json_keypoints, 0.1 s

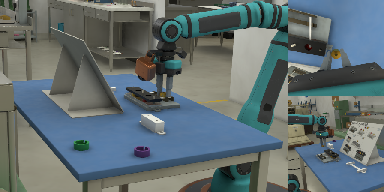R 388 6 74, 0 1 -100, -51 86 1, 27. Camera 1091 1527 476, -37 -90 -24, -93 37 3
{"arm": {"points": [387.8, 4.5, 194.4, 399.8, -14.9, 74.3, 375.8, 25.9, 74.6]}}

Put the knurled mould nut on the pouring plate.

{"arm": {"points": [399.3, -53.9, 206.6, 414.4, -66.2, 86.6, 383.4, -42.7, 86.6]}}
